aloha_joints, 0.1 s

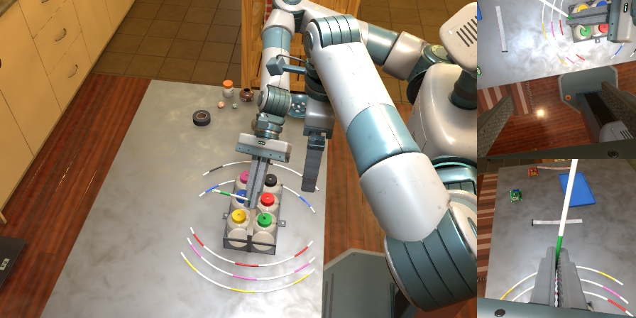R joints 100 19 -101 118 -105 32 -144, 494 183 276, 8 76 -65, 97 -22 -13, 4. L joints 154 48 -108 116 -39 100 -114, 369 246 538, 0 0 -100, 0 -100 0, 128. Torso joints 722. Camera 392 838 1167, 13 -66 -74, -98 -20 0
[2.696, 0.833, -1.891, 2.031, -0.681, 1.748, -1.986, 1.00, 1.752, 0.326, -1.755, 2.053, -1.825, 0.557, -2.511, 0.03, 0.722]

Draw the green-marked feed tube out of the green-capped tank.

[2.697, 0.832, -1.891, 2.030, -0.680, 1.749, -1.986, 1.00, 1.813, 0.320, -1.705, 2.030, -1.729, 0.559, -2.549, 0.00, 0.722]
